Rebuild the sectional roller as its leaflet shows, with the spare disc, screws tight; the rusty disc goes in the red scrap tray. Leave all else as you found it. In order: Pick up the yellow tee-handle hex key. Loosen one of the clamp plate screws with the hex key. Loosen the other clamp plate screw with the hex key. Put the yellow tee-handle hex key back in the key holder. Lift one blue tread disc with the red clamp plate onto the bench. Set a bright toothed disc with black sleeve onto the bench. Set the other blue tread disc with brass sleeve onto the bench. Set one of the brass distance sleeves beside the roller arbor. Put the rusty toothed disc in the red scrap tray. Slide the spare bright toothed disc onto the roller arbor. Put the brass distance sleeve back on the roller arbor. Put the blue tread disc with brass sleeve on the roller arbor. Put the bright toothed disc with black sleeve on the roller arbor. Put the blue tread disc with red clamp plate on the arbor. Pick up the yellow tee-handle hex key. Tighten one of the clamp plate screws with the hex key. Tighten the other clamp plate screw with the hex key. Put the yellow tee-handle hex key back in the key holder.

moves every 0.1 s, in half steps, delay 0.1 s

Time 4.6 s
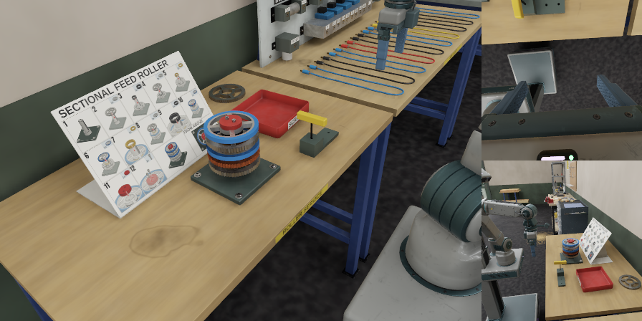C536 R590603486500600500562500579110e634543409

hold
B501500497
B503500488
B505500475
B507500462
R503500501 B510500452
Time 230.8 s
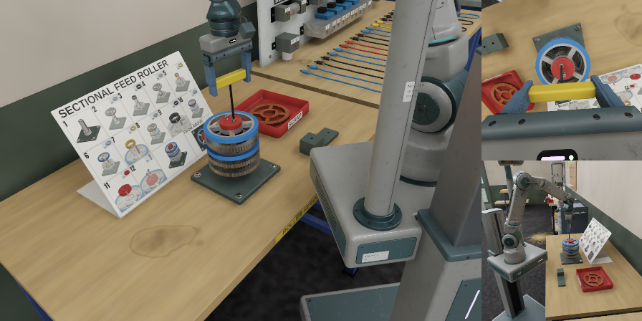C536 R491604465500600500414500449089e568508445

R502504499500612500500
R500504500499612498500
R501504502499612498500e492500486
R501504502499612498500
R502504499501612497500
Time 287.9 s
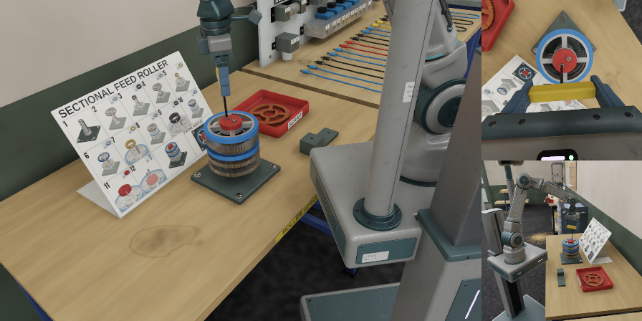C536 R486604468500600500516500401089e554512424

R502482499500454500500
R502492499498412501500
R501500502498394501500
R501500502500390500500
R502498499500390500500e505498509
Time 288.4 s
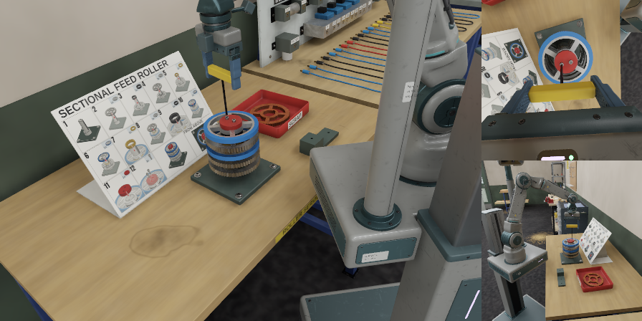C536 R486602468500600500579500439089e557510428

R500498500498390501500
R500500500498390501500
R501500502500390500500
R502500499500390500500
R500500500500390500500
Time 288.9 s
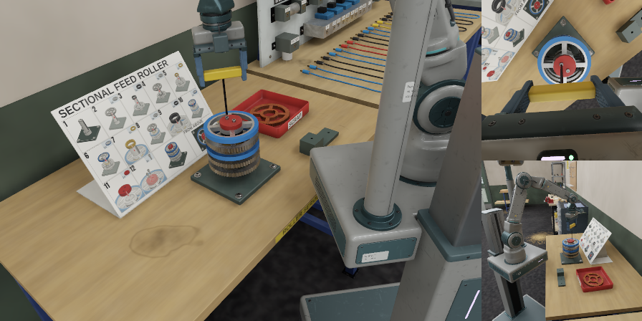C536 R486602468500600500588500547089e559510431

R500500500498390501500
R501498502498390501500
R501498502500390500500e503498505
R500500500500390500500
R499502498500388500500
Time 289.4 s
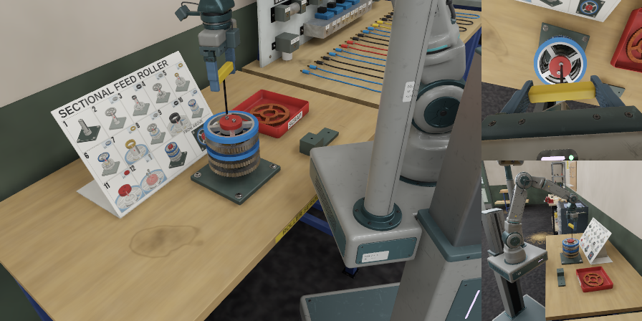C536 R486602468500600500515500599089e560510434

R501500502500390500500
R501498502498390501500
R500500500498390501500
R500500500500390500500
R500500500500390500500
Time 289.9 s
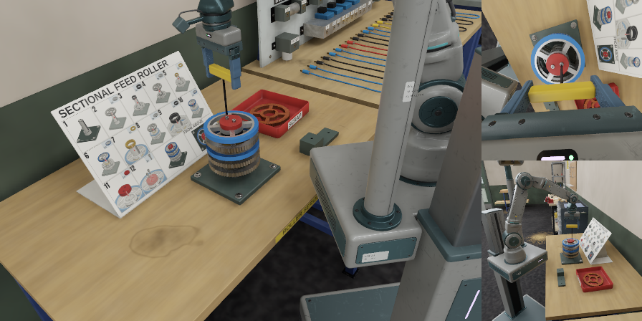C536 R486602469500600500422500562089e561509438

R500500500499388503500e502500503
R500500500498388501500
R499500498500390500500
R500502500500394500500
R500504500498406501500
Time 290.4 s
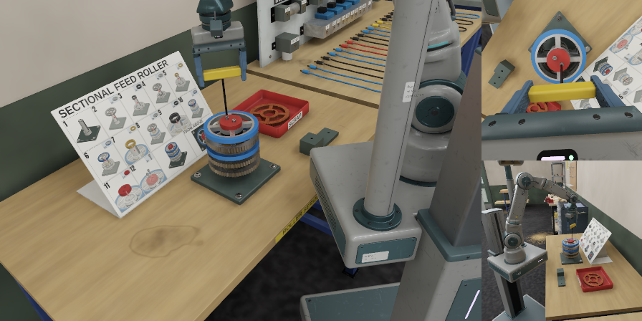C536 R486602469500600500406500465089e562510440

R500504500498424501500
R500502500501456502500
hold
R502500499500498500500
hold
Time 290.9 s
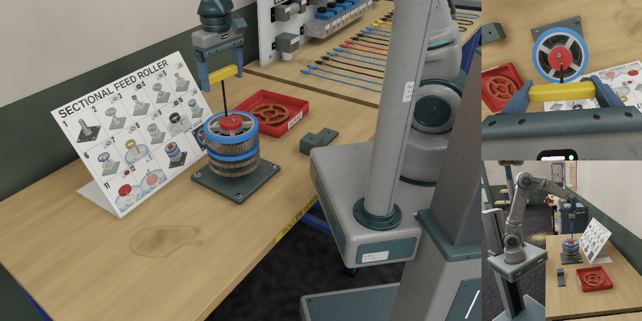C536 R486603468500600500425500433089e562510441

hold
R500506500
R500514500500504500500
R501512502500524500500
R501504502500548500500
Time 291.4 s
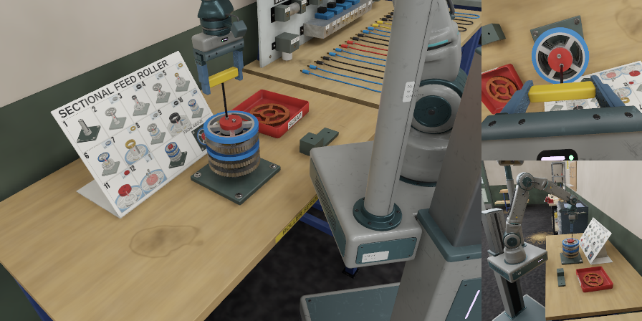C536 R486605469500600500421500439089e561510441

R500504500500558500500
R500504500502564499500
R500504500502582499500
R501504502500600500500e493500485
R501504502500610500500
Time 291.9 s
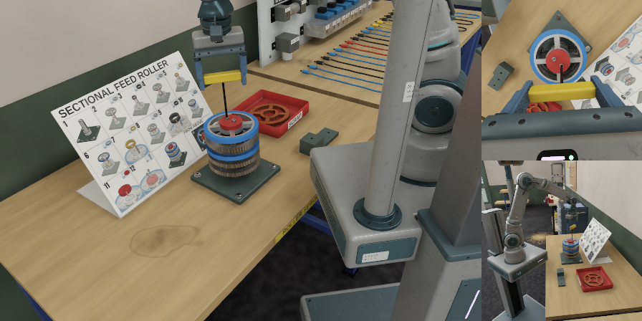C536 R486605469500600500400500505089e561510439

R500504500502612499500
R500504500502612499500
R501504502500612500500
R503504501500612500500
R502504499500612500500
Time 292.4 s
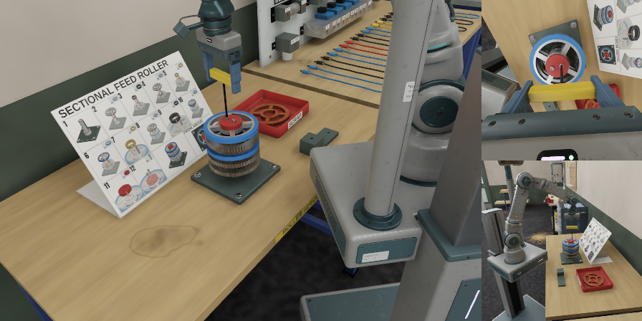C536 R486605469500600500454500589089e560510436

R500504500502612499500e492502484
R500504500499612498500
R500504500500614500500
R502504499500614500500
R502504499500614500500
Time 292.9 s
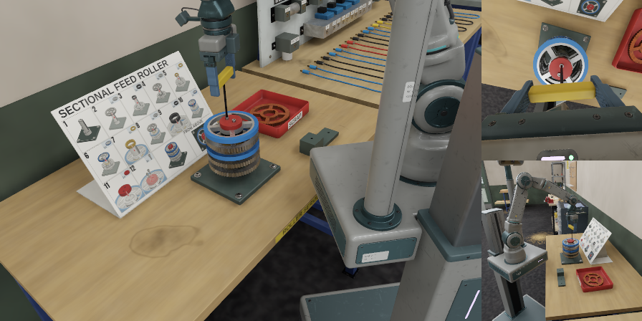C536 R486605468500600500553500585089e558510433

R500504500500614500500e491502482
R500504500500614500500
R500504500502614499500
R500504500502614499500
R500504500502614499500
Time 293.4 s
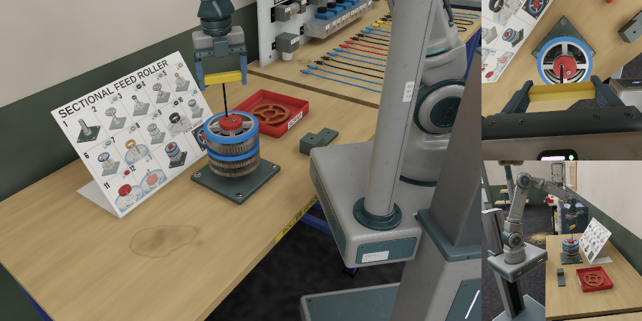C536 R486605468500600500600500497089e556511429

R500504500502614499500
R500504500502616499500e491506477
R500504500502616499500
R500504500502608499500
R500504500502570499500
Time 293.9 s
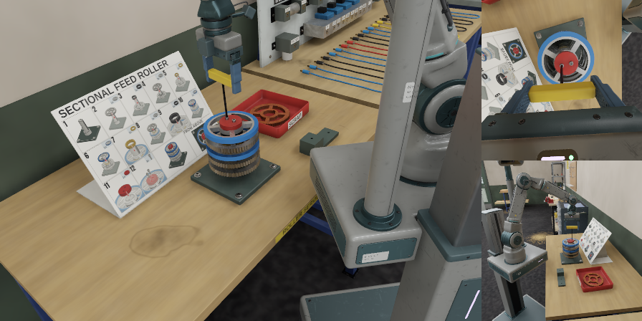C536 R486605468500600500550500414089e554512425

hold
hold
hold
R500504500502516499500
R500504500502526499500
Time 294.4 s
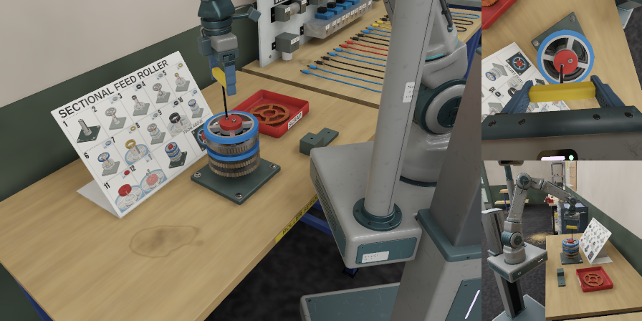C536 R486605468499600500538500407089e554512424

R500504500500520500500
hold
R500504500499506498500
hold
hold
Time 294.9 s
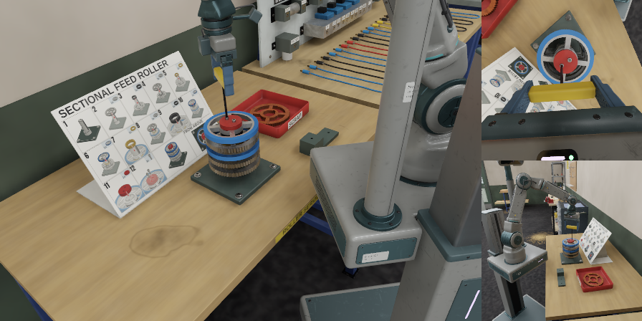C536 R486605468499600500531500405089e554512424

R500504500502514499500
R500504500502520499500
R500504500501516497500
hold
hold
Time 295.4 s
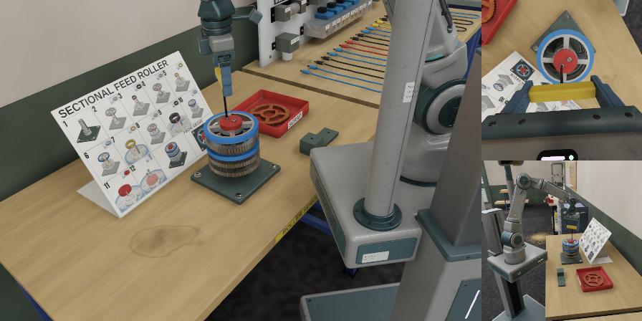C536 R486605468500600500523500403089e554512423

R500504500500514500500
R500504500500520500500
R500504500501516497500
hold
hold
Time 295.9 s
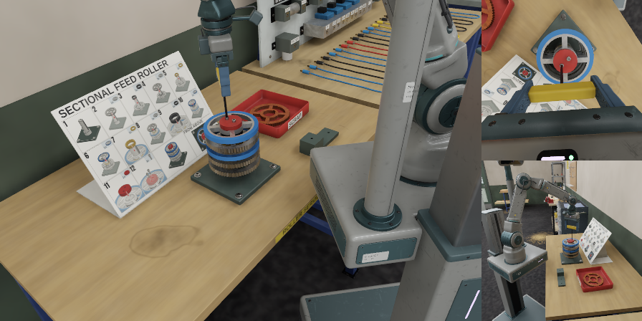C536 R486605468500600500516500401089e554512423

R500504500500514500500
R500504500500520500500
R500504500501516497500e491504489
hold
hold
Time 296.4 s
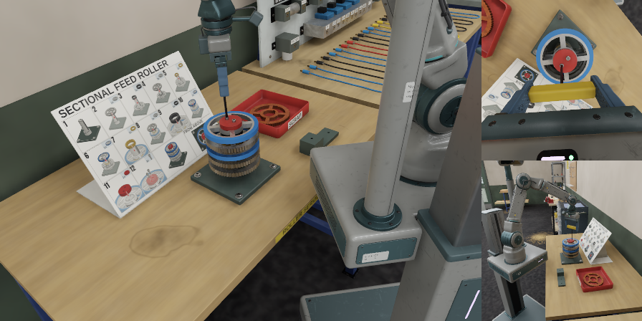C536 R486605468499600500508500400089e553512422

hold
R500504500499514498500
R500504500499520498500
R500504500502516499500
hold
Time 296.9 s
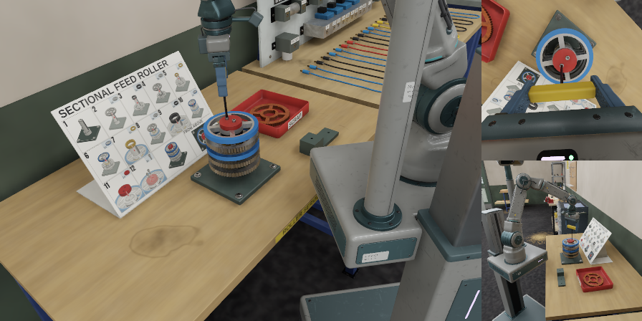C536 R486605468499600500501500400089e553512421

hold
R498504501499514498500
R498504501499520498500
R498504501499520498500
hold
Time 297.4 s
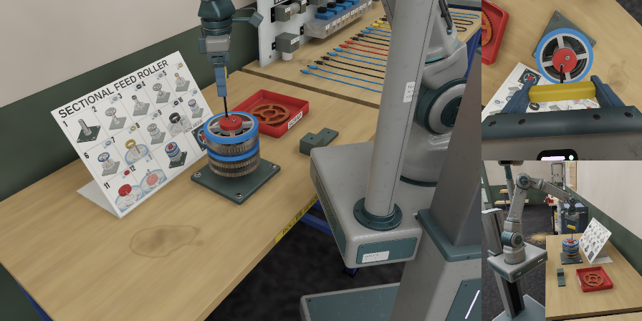C536 R486605468499600500498500400089e553512421

hold
R498502501500502500500
R498496501500492500500
R500480500500490500500
R504462502500492500500
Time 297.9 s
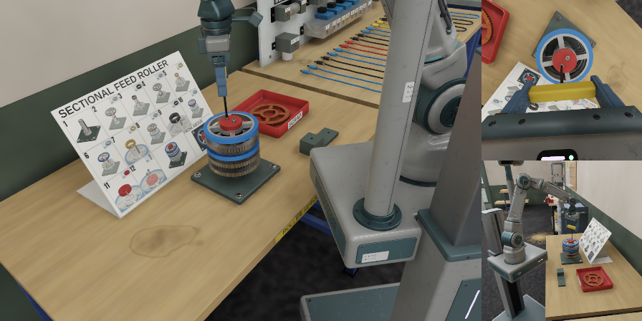C536 R486603469500600500503500400089e553512422

R520452509501492502500
R537468515500486500500
R560490524499474498500
R579506533500466500500
R591516537500462500500
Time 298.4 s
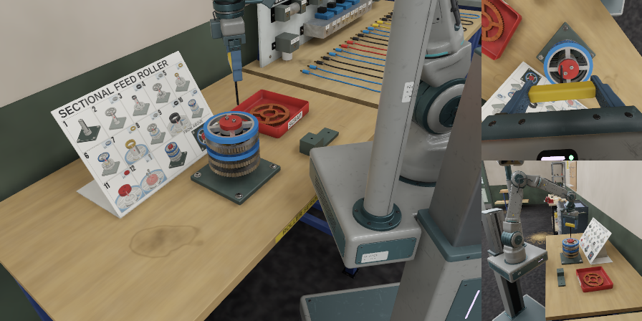C536 R499598474500600500521500402089e566507426

R594524538500460500500
R593530536500460500500
R593530536500460500500
R593534536499460498500
R589540537501462497500
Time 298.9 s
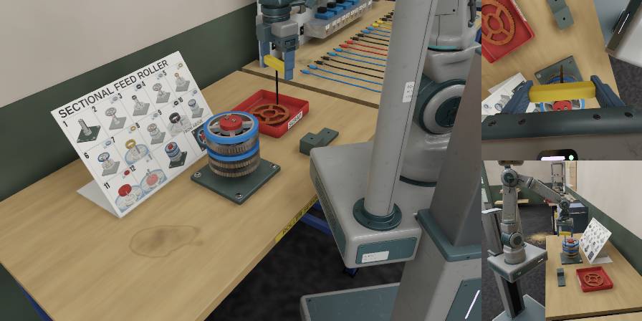C536 R525606483500600500556500417089e581504432

R583550536502464499500
R577562533500466500500
R562576525500474500500e451506504
R544584518500482500500
R522574510502488499500
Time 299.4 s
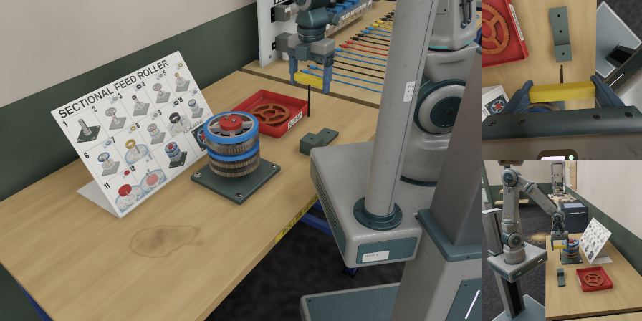C536 R543624490500600500576500435089e574505434

R509556504
R503530501
hold
hold
hold
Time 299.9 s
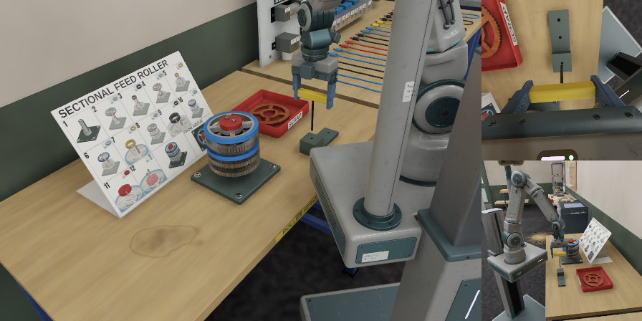C536 R544632491500600500578500437089e566508436

R499514498
R501528497
R502530499
R502522499
R500518500
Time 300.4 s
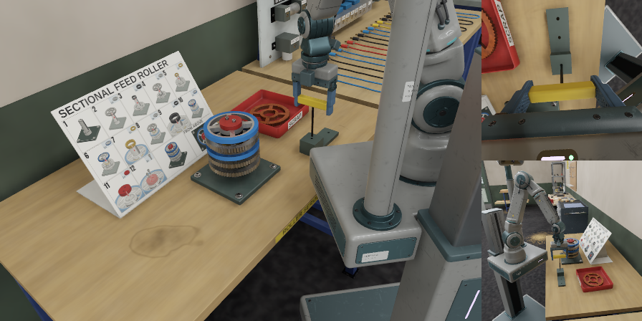C536 R544638490500600500578500437089e561510439

R500516500
R500510500
hold
hold
hold
